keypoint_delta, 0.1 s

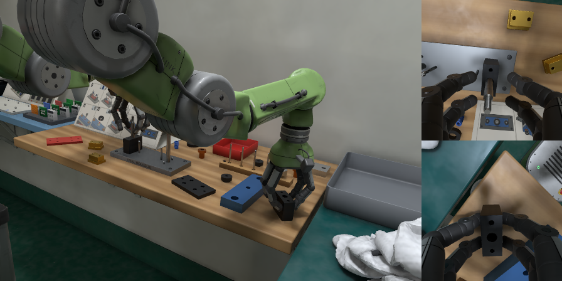R 191 354 656, 0 100 0, -98 0 -17, 19, tips 18 -17 145, 18 18 146, -18 18 146, -18 -17 146. L -226 294 962, 0 100 -1, -89 1 45, 40, tips 19 28 147, 18 -28 147, -18 -28 146, -18 28 146. Base. Camera 388, 2 32 95, 100 -7 0

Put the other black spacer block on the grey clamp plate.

R497478502486499497515500502t500530482i500456470m500456470r500544470 L494483499496499491504499511t500501499i500500500m500500500r500500500 B500500500
